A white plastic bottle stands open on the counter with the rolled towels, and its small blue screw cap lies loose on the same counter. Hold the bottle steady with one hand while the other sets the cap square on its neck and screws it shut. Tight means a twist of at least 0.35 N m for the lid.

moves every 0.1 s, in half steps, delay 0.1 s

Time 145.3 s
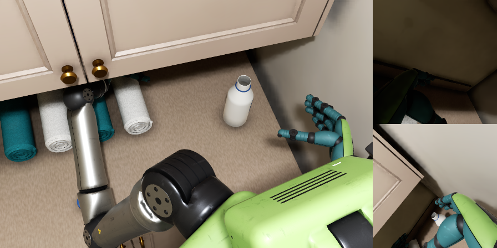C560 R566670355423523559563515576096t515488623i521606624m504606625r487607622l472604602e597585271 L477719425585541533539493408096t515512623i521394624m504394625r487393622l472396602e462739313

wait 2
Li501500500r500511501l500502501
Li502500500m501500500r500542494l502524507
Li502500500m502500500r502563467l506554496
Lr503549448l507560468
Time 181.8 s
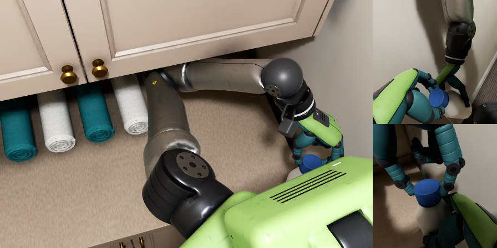C560 R574713331439577517550521584063t516511625i522588625m504590626r488587622l473586609e604592282 L575690338499597476403505522034t515478624i524428626m506429625r491460565l478461559e495694395

L500500500499560486500t502471491i498516496m499514495r500500497l501499497
L500500500500564484500
L500500500500560484500m500513495r500500497l500500498
L500500500499556486500t501467488i498519495m500515494r499500497l500500498
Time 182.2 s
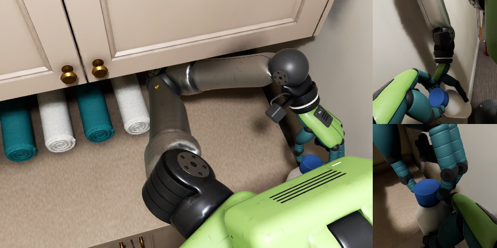C560 R574713331439578517550521584063t516511625i522588625m504590626r488587622l473586609e603592282 L575690338499597477418513556033t517477624i524428625m505430625r491460561l479460555e497698393

L499500498497556487500t500463485i498521494m500516494l500500498
L499500498500556487500t498460483i498523493m500517493r500499498l500499498
L499500498501550489500t496460483
L499500498501538492500t494460483r500499499l500499499
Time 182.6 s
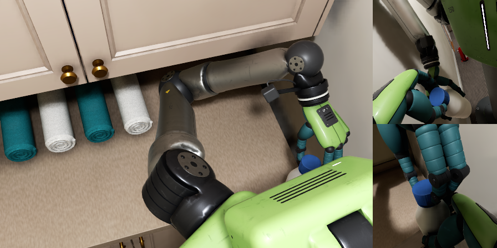C560 R574713331440578518551521583063t517511625i522588625m504589625r488586621l473586609e602592283 L575690338500597476448520583032t523476624i524428625m505431624r490460558l479460552e505702391

L499500498501526494500t493460483r499499499l500499499
Rt500545487i498476498 L497500500499522496500
R500500500500500500500 L500500500500494503500t491460482r500499499
hold
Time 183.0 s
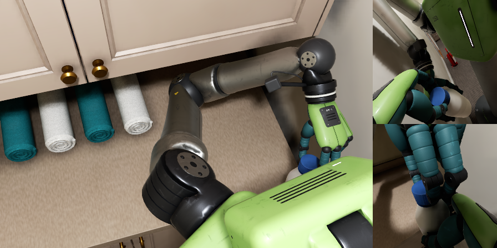C560 R574713331440578518552520583062t518511625i521587625m504588625r488585621l473586609e601592283 L575690338500597476467523592031t523476624i523428625m504433624r490459557l478458551e511703391

Rt498545486 Lt491460482m501515494r500498499
hold
hold
L497500500502502499500t495479494i499512497m501508497
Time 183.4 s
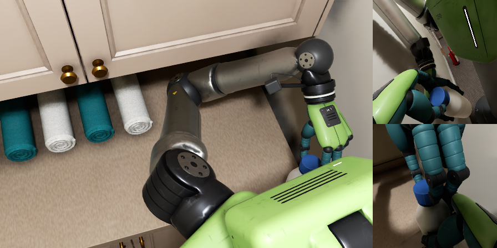C560 R574713331441578519553519583062t518511625i521588625m504588626r487585621l473586609e599592283 L576690338499597476460522589032t519476624i524427626m505431625r490457556l478458551e509703391

Lt501500500i500501500m500501500r500501500
Rt497544486m502487498 Lt500501500i500499500m500499500
L499498498500502500500t500501500i500499500m500498500
Lt499501500i500499500m500497500
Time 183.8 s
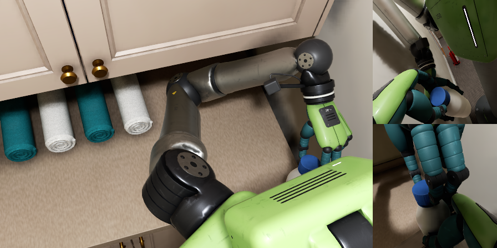C560 R574713331441578519552520583063t515511625i521588625m504589626r487586621l473586609e600592283 L576690338500597476461522589035t521478624i524426626m505431625r490458556l478458551e509703391

Lt499502500i500498500m500497500
L498500501500496500500t498509500i500493500m500491500r500501502l500501503
Rt504544487i499477497r501493500 L500500503496486501500t497513500i500486499m501487500r500502506
L498502501493476501500t497512500i500487499m501487500r500501505l501502506
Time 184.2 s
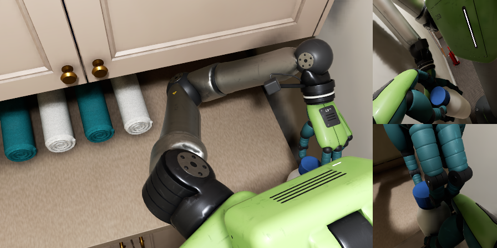C560 R574713331440578518552520583063t512511624i521587625m505589626r487588622l473586609e601592283 L575690338500597476460522589043t519482624i524421626m505425625r490458556l478459552e509703391

L498502501490468500500t497507500i500494500m501493500
L497500503490464500500t498502500i500502500m501498500r500500502l500500503
L497500503490464500500i500504500r500500502l500500502
Rt506544487i498477498m500486498 L497502503488466502500r500500502l500500502
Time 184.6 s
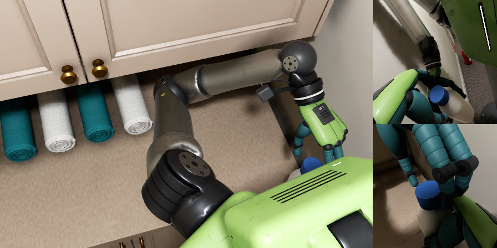C560 R574713331440578518552520583063t512511624i522587625m505590626r487588622l473586609e601592283 L575690338505595471441527577066t516493625i524411625m506414625r490459562l479461557e499704390

L497502503486464501500r500500502
L497502503486464501500r500500502
L496502501486466501500r500500502
L498502501485468504500
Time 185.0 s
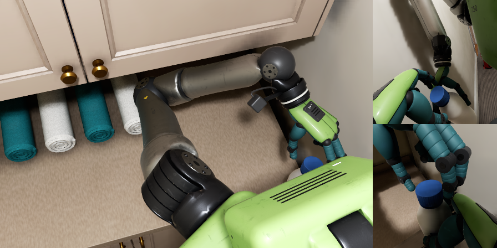C560 R574713331440578518552520583063t515511624i521588625m504589625r487587622l473586609e601592283 L575690338513592464423533555064t516493625i524413625m506414625r490460565l478461559e487704388

L497502503484468505500
L497502503481468505500
L497502503479470506500
L497502503478474511500
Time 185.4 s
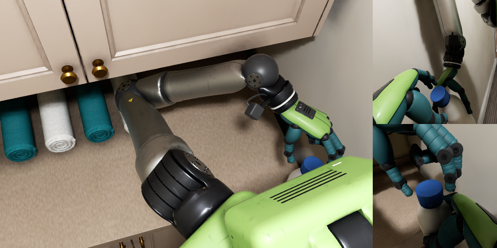C560 R574713331440578518552520583063t515511624i521588625m504589625r487587622l473586609e601592283 L575690338520588456412535531064t515493625i524413625m506414625r490459566l478461559e476703385

L497504503476476515500
L498504501474480516500
L500504503473484517500
L501502504472486520500
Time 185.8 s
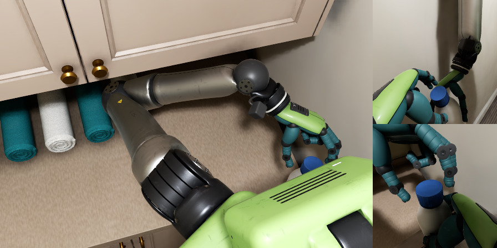C560 R574713331440578518552520583063t515511624i521588625m504589625r487587622l473586609e601592283 L574690338520581445405530509064t515493625i524413625m506414625r490459566l478461559e470702383

L501502504471488521500
L501504502470490520500
L501504502471488518500
L500504503471486516500
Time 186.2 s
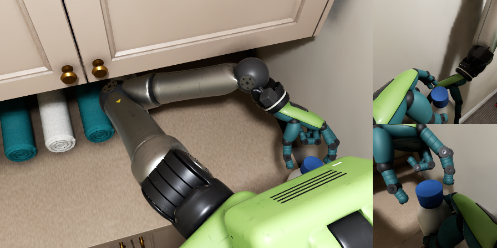C560 R574713331440578518552520583063t515511624i521588625m504589625r487587622l473586609e601592283 L574690338515569429401515494064t515493625i524413625m506414625r490459566l478461559e469701383

Rt505544487 L500504503472482513500
L500504503472480513500t500496500i500506500m500505500
L498504501470480511500
L496504501475480507500t500496500i500506500m500505500
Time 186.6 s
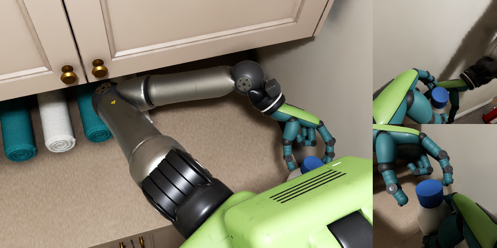C560 R574713331440578518552520583063t516511624i521588625m504589625r487587622l473586609e601592283 L574691339518554418402502480062t515492625i524415625m506415625r490459566l478461559e464701381

L496504501482484507500t499496500i500505500m500505500
L497502500488490504500t499496500i500505500m500505500
Lt500496500i500505500m500505500
L500500500t500496500i500505500m500505500
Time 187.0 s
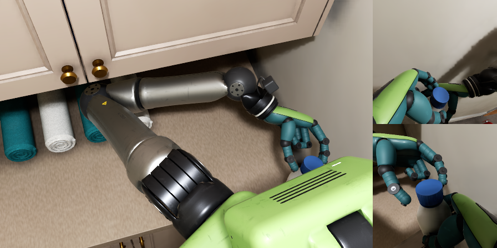C560 R574713331440578518552520583063t516511624i521588625m504589625r487586622l473586609e601592283 L574691339525543413405493469049t515487625i524422625m506422625r490459566l478461559e458698378

Lt500496500i500499500m500505500
Lt500496500m500505500
Lt500495500m500505500
Lt500495500m500499500
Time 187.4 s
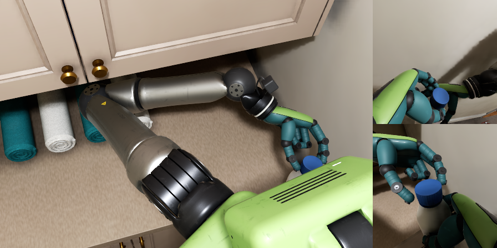C560 R574713331440578518552520583063t516511624i521588625m504589625r487586622l473586609e601592283 L574691339525542413405493469042t515482625i524423625m506427625r490459566l478461559e458698378

Lt500495500m500499500
Lt500495500
Lt500495500
Lt500494499i500503500m500505499
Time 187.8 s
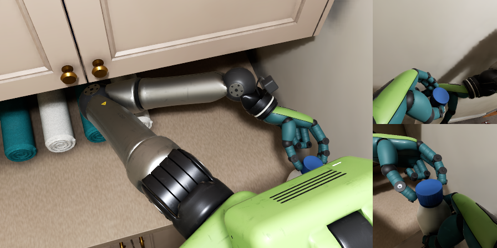C560 R574713331440578518552520583063t516511624i521588625m504589625r487586622l473586609e601592283 L574691339525542413405493469037t515477625i524422625m506426626r490459566l478461559e458698378

Rt502544487 Lt502479493i499512498m500513496r500500498l501500498
Lt503464485i498519496m499520492r500500497
Lt504460482i498521495m499522491r500500497l501500497
Rt500526496i499487500m500492500r500496500 Lt504460481i498522494r500500497
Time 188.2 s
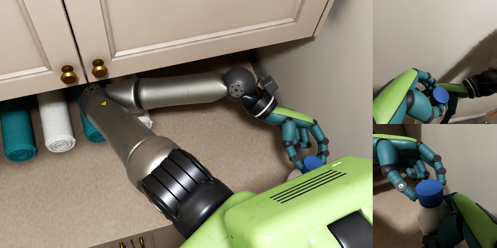C560 R574713331440578518552520583063t516511624i521588625m504589625r487586622l473586609e601592283 L574691339525543413405493469032t516473624i524424625m506428625r490460564l479461558e458698378

Rt500502500i500499500m500499500r500499500 Lr500500497l500500498
Rt500499500i500501500m500501500r500501500l500501500 Lr500500497l500500498
Rt500499500i500501500m500502500r501502500 Lr500500497l500500498
Rt500499500i500502500m500502500r501503500l500502500
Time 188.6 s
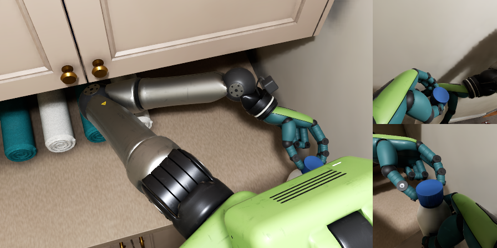C560 R574713331440578518552520583067t516508625i521590625m504591626r487587622l473586609e601592283 L574691338525543413405493469032t515473624i523424625m506428625r490460560l479460555e458698378

Rt500498500i500502500m500502500r500503500l500503500 Lm499522491r500499497l500499498
Rt500492499i500507500m500508500r500507500l500507498
Rt499487499i500513499m500514499r500511500l500511496
Rt499485499i500513498m500513499r500515500l499512494 L497500503500498500500r499499499l500499499
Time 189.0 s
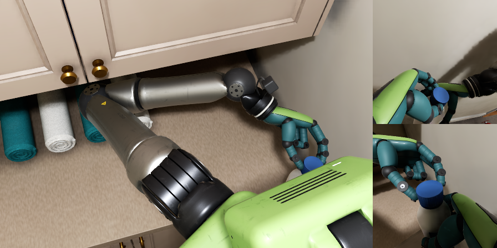C560 R574713331440578518552520583074t516506624i521594625m504595626r487592622l473591609e601592283 L574691338525543413405493469031t514472624i523425625m505427625r490459557l479460553e458698378

Rt499486499i500508498m500507500l499510495 L487504506500494500500
Rt500492499i500506497m500501500 L473508514500490503500
Ri500501500 L459514526500484503500i498522495r500498499l500499499
Ri500498501 L450520543501476504500
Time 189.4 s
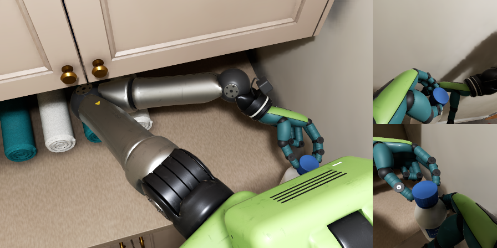C560 R574713331440578518551520583096t515488623i521608623m504607625r487606622l472603603e601592283 L571692340528543414407492465031t512472624i523425625m505427625r490458556l478459552e452694376

L447526561502468506500
Ri500498501 L448528576505462506500
L455524578507462505500
L467520573508464504500
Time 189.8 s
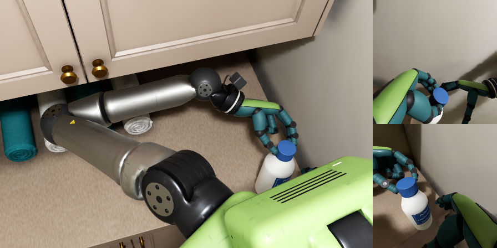C560 R574713331440578518552520583096t515487623i521606624m504606625r487607622l472604602e601592283 L561697353545546424417490445031t512472624i523425625m505427625r490457556l478458551e439697359

L473518568508464504500
L477516563507462502500
L478516562508462501500
L480514560508462501500
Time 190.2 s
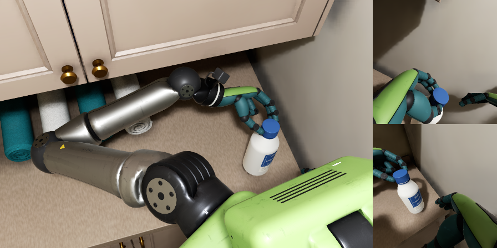C560 R574713331440578518552520583096t515487623i521606624m504606625r487607622l472604602e601592283 L556702369563551441436492424031t512472624i523425625m505427625r490457556l478458551e435703346

L481514559508462501500
L480514558507462502500
L480512558507462502500
L481512559508462504500
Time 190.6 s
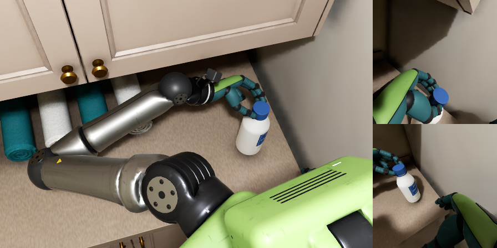C560 R574713331440578518552520583096t515487623i521606624m504606625r487607622l472604602e601592283 L552705382576554464459497409031t512472624i523425625m505427625r490457556l478458551e434707339

L482514561507462505500
L482514561505464503500
L483512558505466503500
L485508548504472505500
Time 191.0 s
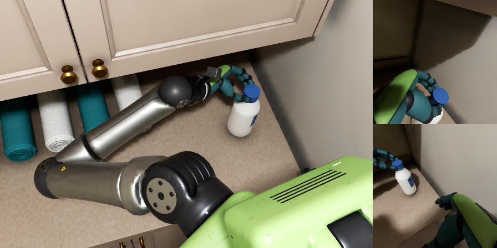C560 R574713331440578518552520583096t515487623i521606624m504606625r487607622l472604602e601592283 L548708397581557489486501401031t512472624i523425625m505427625r490457556l478458551e437713336

L491504533503482503500
L495502519501490502500
hold
hold
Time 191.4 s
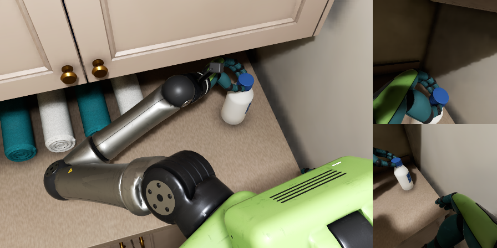C560 R574713331440578518552520583096t515487623i521606624m504606625r487607622l472604602e601592283 L546709405581559502501502400031t512472624i523425625m505427625r490457556l478458551e440717337

hold
Re488498502
L500500500
hold
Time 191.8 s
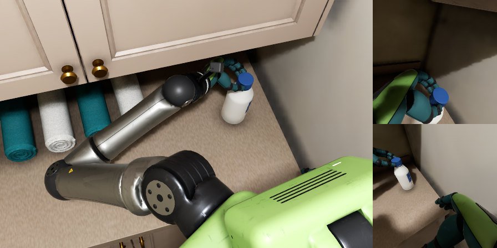C560 R574713331440578518551520583096t515487623i521606624m504606625r487607622l472604602e600592283 L546709405581559502501502400031t512472624i523425625m505428625r490457556l478458551e440717337

hold
hold
hold
hold
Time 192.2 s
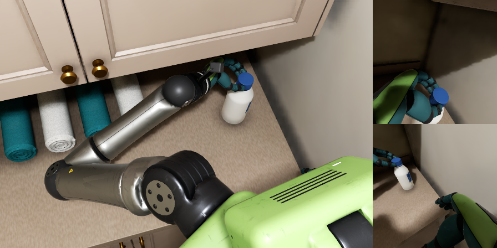C560 R574713331440578518552520583096t515487623i521606624m504606625r487607622l472604602e600592283 L546710405581559502501502400031t512472624i523425625m505428625r490457556l478458551e440717337

hold
hold
hold
hold
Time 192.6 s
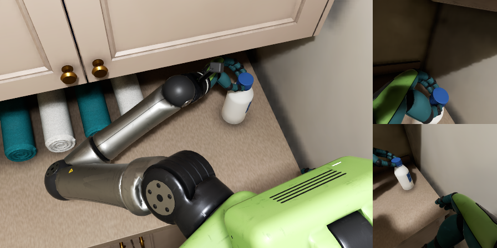C560 R574713331440578518552520583096t515487623i521606624m504606625r487607622l472604602e600592283 L546710405581559502501502400031t512472624i523425625m505428625r490457556l478458551e440717337

hold
hold
hold
hold
